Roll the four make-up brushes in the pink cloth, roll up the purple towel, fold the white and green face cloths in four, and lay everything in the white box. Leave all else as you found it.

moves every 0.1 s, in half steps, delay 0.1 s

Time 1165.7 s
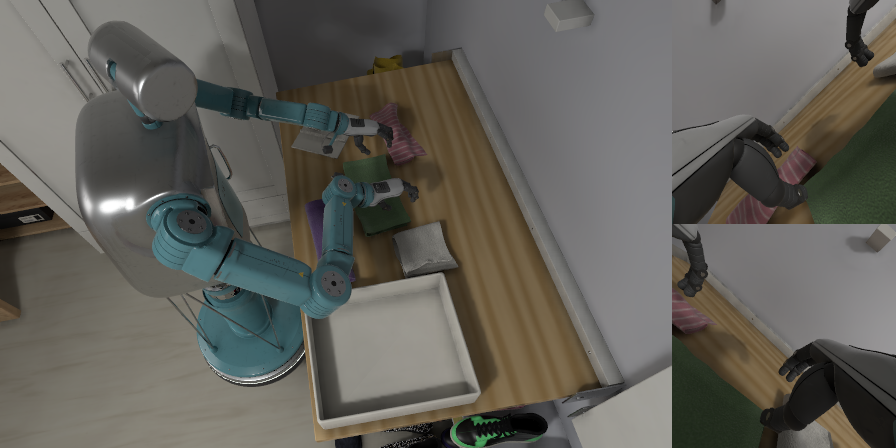C557 R520764435532594512591466524053t515513625i521581625m504582625e475721349 L508766489533594502406533496053t515486624i521419625m504418625e404736520

R490476467503498508500t500499500 L494488500500530506500
R491476463505498507500m500500501 L494488500500530506500t500504500
R492480460505498507500m500499500 L494490500503532508500t500502500m500501500
R491482458505498507500e494476449 L496492499503534508500
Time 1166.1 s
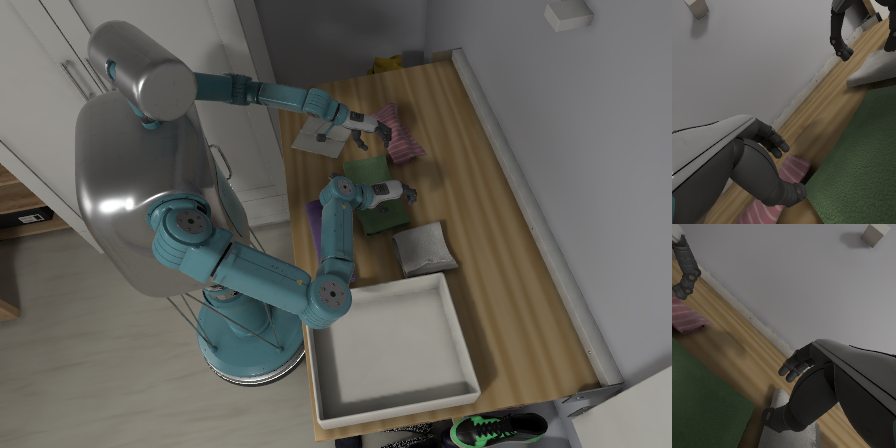C557 R518759428527595515592470524052t515513624i521580625m504581626e474718340 L506764488528596496406529516051t515486624i521420625m504419625e405728528

R491482457506496506500t500502500i500499500 L496494499502534506500
R491484457506496506500t500501500 L494494500502534506500i500501500
R491486457506496506500 L494494500504534505500t500499500
R491488458506498506500 L496496499503534503500
